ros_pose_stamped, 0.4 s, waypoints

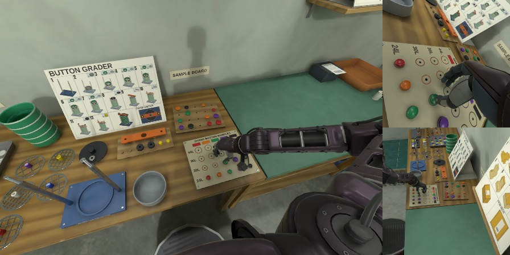R 357 -245 31, -2 -1 -100, 87 50 -2, 28, tips 12 19 104, 20 59 105, 5 60 106, -8 34 56, -18 33 50. Base. Head -20 51. Camera 120 -28 582, 59 -22 -78, -34 -94 0
pose: {position: {x: 0.3571, y: -0.2454, z: 0.0308}, orientation: {x: -0.499, y: -0.866, z: 0.007, w: 0.007}}
gripper: {position: 0.0278}
thumb: {thumb_x: 0.0124, thumb_y: 0.0190, thumb_z: 0.1045}
index: {index_x: 0.0203, index_y: 0.0593, index_z: 0.1052}
middle: {middle_x: 0.0054, middle_y: 0.0595, middle_z: 0.1056}
ring: {ring_x: -0.0081, ring_y: 0.0336, ring_z: 0.0556}
little: {little_x: -0.0180, little_y: 0.0328, little_z: 0.0502}
base: {forward: 0.0000, left: 0.0000, turn_left: 0.000}
head: {pan: -0.350, tilt: 0.889}

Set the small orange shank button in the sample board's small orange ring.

pose: {position: {x: 0.4994, y: -0.2694, z: 0.0498}, orientation: {x: -0.664, y: -0.748, z: -0.002, w: -0.001}}
gripper: {position: 0.0259}
thumb: {thumb_x: 0.0125, thumb_y: 0.0193, thumb_z: 0.1045}
index: {index_x: 0.0203, index_y: 0.0601, index_z: 0.1054}
middle: {middle_x: 0.0054, middle_y: 0.0595, middle_z: 0.1047}
ring: {ring_x: -0.0081, ring_y: 0.0335, ring_z: 0.0556}
little: {little_x: -0.0178, little_y: 0.0328, little_z: 0.0502}
base: {forward: 0.0001, left: 0.0000, turn_left: 0.000}
head: {pan: -0.348, tilt: 0.889}
